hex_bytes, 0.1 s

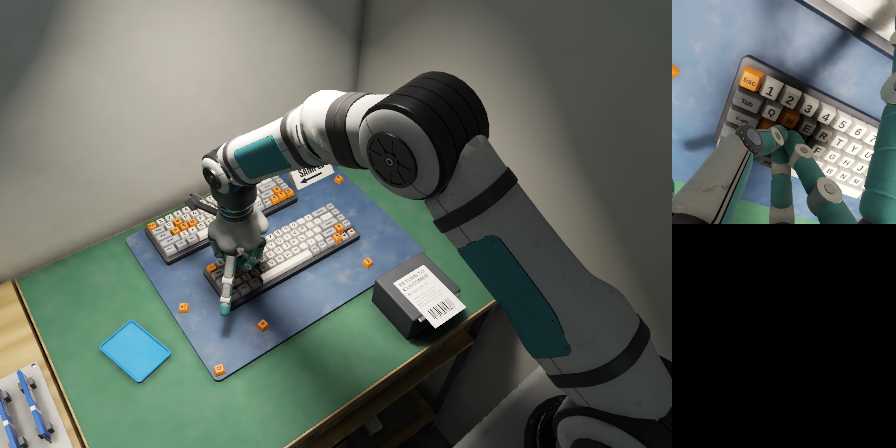R -133 838 622, 0 100 1, 99 0 16, 0, tips 0 -8 147, 113 -37 129, 5 3 150, -7 4 149, -112 -36 129. Base. Camera 895, 4 75 65, 100 -5 0

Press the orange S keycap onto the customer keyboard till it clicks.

8047FE811800800800FF58007E281E80080080080C81F8217F281F81D800800800800800800
